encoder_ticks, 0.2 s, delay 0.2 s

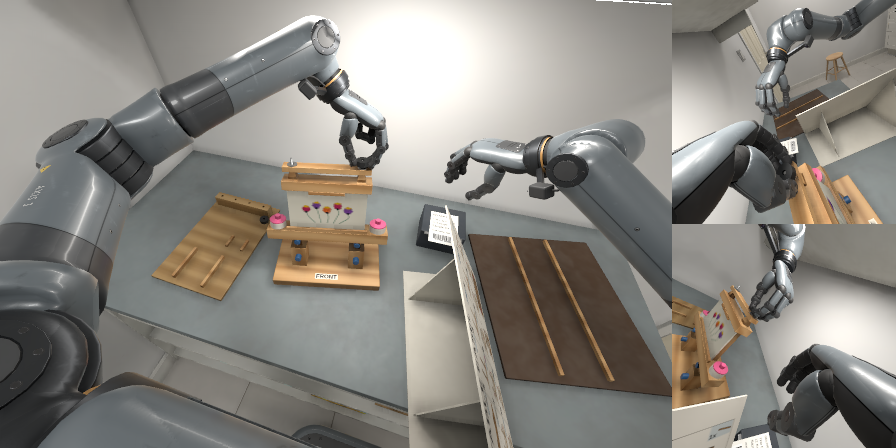R joints 41 52 -31 108 73 -57 -5, 624 -95 297, 15 21 -97, 58 77 26, 34, tips 17 22 123, 26 72 125, 6 73 125, -15 72 121. L joints 67 55 -48 88 108 -76 -26, 606 113 327, -18 -4 -98, -30 95 1, 18, tips 17 -30 123, 25 -66 124, 6 -63 124, -13 -40 59. Torso joints 693. Base. Head 17 49. Camera 125 23 685, 63 19 -75, 29 -96 0
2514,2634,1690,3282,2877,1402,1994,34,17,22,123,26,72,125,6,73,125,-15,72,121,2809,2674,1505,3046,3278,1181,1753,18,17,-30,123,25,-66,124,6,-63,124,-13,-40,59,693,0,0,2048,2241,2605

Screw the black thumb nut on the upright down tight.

2516,2634,1691,3282,2878,1400,1995,34,17,21,123,26,72,125,6,73,125,-15,72,121,2819,2690,1485,3063,3276,1205,1792,23,17,-27,123,25,-69,125,6,-66,125,-13,-40,59,692,0,0,2048,2241,2605
